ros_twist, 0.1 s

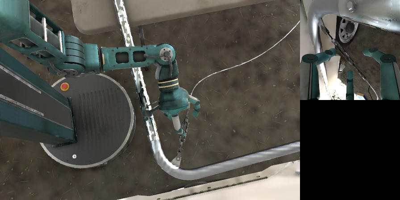R 430 -191 770, 25 -49 -83, 28 86 -43, 78, tips 0 -48 153, 41 23 153, -41 24 152. Camera 293 -299 1618, 5 23 -97, 98 -21 0

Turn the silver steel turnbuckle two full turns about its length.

twist: {linear: {x: -0.077, y: 0.040, z: 0.171}, angular: {x: 0.00, y: 0.00, z: 0.00}}
gripper: {position: 0.100}
thumb: {thumb_x: 0.000, thumb_y: -0.013, thumb_z: 0.000}
index: {index_x: 0.000, index_y: 0.000, index_z: 0.000}
middle: {middle_x: -0.010, middle_y: 0.006, middle_z: 0.001}
